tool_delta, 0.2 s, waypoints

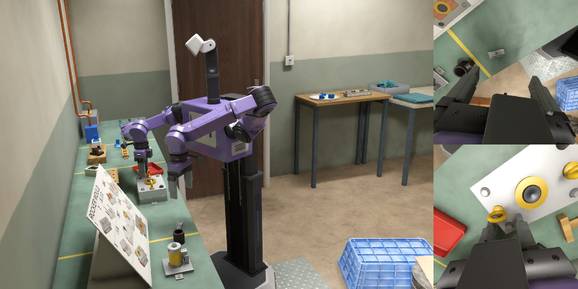R -369 664 1674, 0 100 0, -9 0 -100, 36. L -162 613 1352, 0 100 0, 48 0 88, 94. Base. Camera 755, -1 31 95, 100 4 0

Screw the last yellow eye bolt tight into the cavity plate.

R518494503501500492501 L499500500500500500501 B500500500
